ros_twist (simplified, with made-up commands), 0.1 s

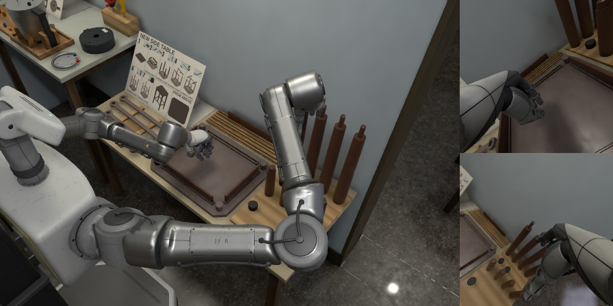R 654 -347 451, 0 0 -100, 97 23 0, 104, tips 9 -10 133, 25 112 135, 7 113 135, -11 113 131. L 616 13 98, 7 0 -100, -99 9 -7, 7, tips 17 -39 134, 25 -63 136, 7 -62 135, -11 -63 131. Base. Camera -103 -698 1218, 52 42 -74, 63 -78 0

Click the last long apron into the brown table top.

right_twist: {linear: {x: 0.000, y: 0.000, z: 0.000}, angular: {x: 0.00, y: 0.00, z: 0.00}}
right_gripper: {position: 0.104}
right_thumb: {thumb_x: 0.000, thumb_y: 0.000, thumb_z: 0.000}
right_index: {index_x: 0.000, index_y: 0.000, index_z: 0.000}
right_middle: {middle_x: 0.000, middle_y: 0.000, middle_z: 0.000}
right_ring: {ring_x: 0.000, ring_y: 0.000, ring_z: 0.000}
left_twist: {linear: {x: 0.292, y: -0.014, z: -0.005}, angular: {x: 0.01, y: 0.01, z: 0.06}}
left_gripper: {position: 0.007}
left_thumb: {thumb_x: 0.000, thumb_y: 0.000, thumb_z: 0.000}
left_index: {index_x: 0.000, index_y: 0.000, index_z: 0.000}
left_middle: {middle_x: 0.000, middle_y: -0.013, middle_z: 0.000}
left_ring: {ring_x: 0.000, ring_y: 0.000, ring_z: 0.000}
cmd_vel: {linear: {x: 0.000, y: 0.000}, angular: {z: 0.00}}
